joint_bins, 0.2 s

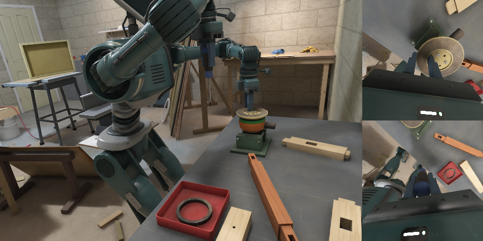R joints 115 26 -76 112 -59 103 -134, 312 -60 1128, 0 0 -100, 72 -69 0, 28. L joints 90 35 -91 105 89 -91 -91, 434 119 919, 0 2 -100, 32 -95 -2, 29. Torso joints 357. Base. Camera 468 -843 1227, -31 89 -34, 95 29 -10

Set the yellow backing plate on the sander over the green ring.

128 128 128 128 128 128 128 1 127 128 127 127 126 129 127 1 128 128 128 128
